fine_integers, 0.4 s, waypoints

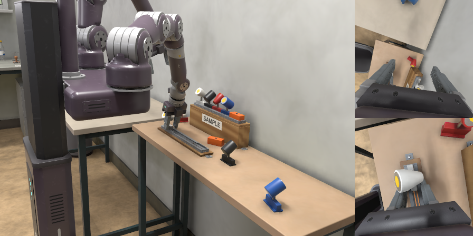R 413 204 37, 1 34 -94, 100 -1 1, 37. L 444 383 276, 30 15 -94, 93 16 32, 94. Base. Camera -290 -1058 507, 48 83 -29, 87 -50 3
41296,20426,3744,-20422,-20333,-3653,3679,44385,38280,27601,18991,22847,4637,9400,0,0,0

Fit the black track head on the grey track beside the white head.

41317,16452,10551,-20427,-20323,-3653,3679,44360,38285,27597,18999,22847,4646,9400,1,-31,-4
